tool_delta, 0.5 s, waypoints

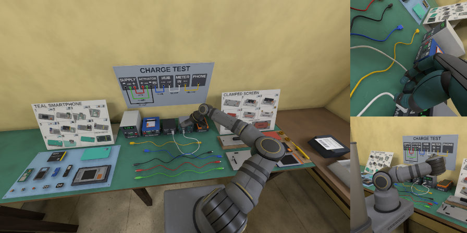R 62 604 480, 0 100 6, -100 0 -1, 16, tips 14 25 104, 19 54 105, 4 55 106. Base. Head -6 44. Camera 689, 0 70 72, 100 0 0

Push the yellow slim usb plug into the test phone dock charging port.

R525483491501502545501t500500500i500500500m501500500 B500500500
